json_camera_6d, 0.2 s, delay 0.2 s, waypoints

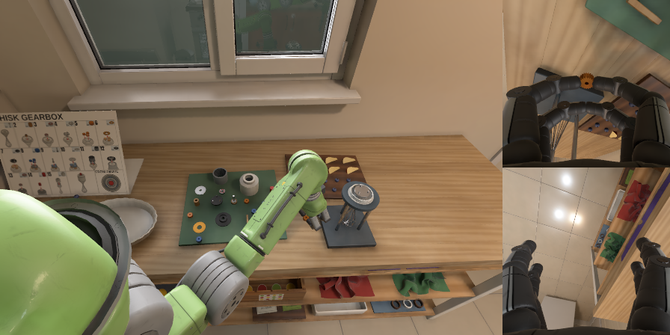R 582 286 450, 0 70 72, -38 -66 65, 126, tips 18 -74 147, 18 74 147, -18 74 147, -18 -74 147. L 186 150 747, 23 58 78, -48 -63 61, 12, tips 19 14 130, 18 -14 130, -18 -6 130, -18 6 130. Base. Head 28 46. Camera 708, 0 -70 -72
{"right": {"position": [0.582, 0.286, 0.450], "rotation": [-0.926, 0.272, -0.261, -0.377, -0.664, 0.645], "gripper": 0.126, "thumb": [0.018, -0.074, 0.147], "index": [0.018, 0.074, 0.147], "middle": [-0.018, 0.074, 0.147], "ring": [-0.018, -0.074, 0.147]}, "left": {"position": [0.186, 0.150, 0.747], "rotation": [-0.845, 0.519, -0.132, -0.482, -0.631, 0.608], "gripper": 0.012, "thumb": [0.019, 0.014, 0.130], "index": [0.018, -0.014, 0.130], "middle": [-0.018, -0.006, 0.130], "ring": [-0.018, 0.006, 0.130]}, "base": [0.000, 0.000, 0.000], "head": [0.489, 0.799]}

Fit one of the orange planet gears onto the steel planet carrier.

{"right": {"position": [0.583, 0.286, 0.450], "rotation": [-0.925, 0.271, -0.265, -0.379, -0.668, 0.641], "gripper": 0.126, "thumb": [0.018, -0.074, 0.147], "index": [0.018, 0.074, 0.147], "middle": [-0.018, 0.074, 0.147], "ring": [-0.018, -0.074, 0.147]}, "left": {"position": [0.187, 0.084, 0.680], "rotation": [-0.849, 0.513, -0.124, -0.471, -0.633, 0.615], "gripper": 0.000, "thumb": [0.019, 0.009, 0.128], "index": [0.018, -0.006, 0.127], "middle": [-0.018, 0.000, 0.126], "ring": [-0.018, -0.001, 0.126]}, "base": [0.001, -0.001, 0.000], "head": [0.486, 0.799]}
